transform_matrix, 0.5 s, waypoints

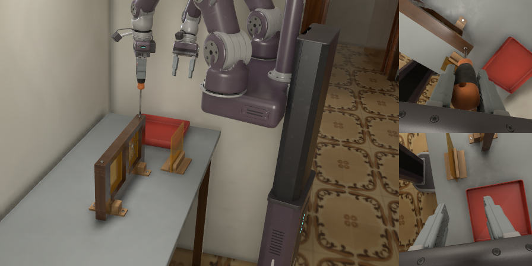R 390 -271 312, -8 42 -90, 98 19 0, 54. L 442 -30 373, 1 0 -100, 58 -82 0, 33. Base. Camera -326 1354 928, 32 -84 -44, -92 -39 8
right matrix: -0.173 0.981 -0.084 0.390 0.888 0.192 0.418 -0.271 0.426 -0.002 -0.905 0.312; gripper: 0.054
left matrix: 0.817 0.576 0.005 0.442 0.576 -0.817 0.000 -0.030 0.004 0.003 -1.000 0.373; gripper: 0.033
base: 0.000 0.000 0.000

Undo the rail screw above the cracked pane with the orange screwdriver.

right matrix: -0.177 0.981 -0.075 0.390 0.888 0.192 0.417 -0.271 0.424 0.007 -0.906 0.312
left matrix: -0.041 0.999 0.006 0.440 0.999 0.041 -0.003 -0.031 -0.003 0.006 -1.000 0.370; gripper: 0.000
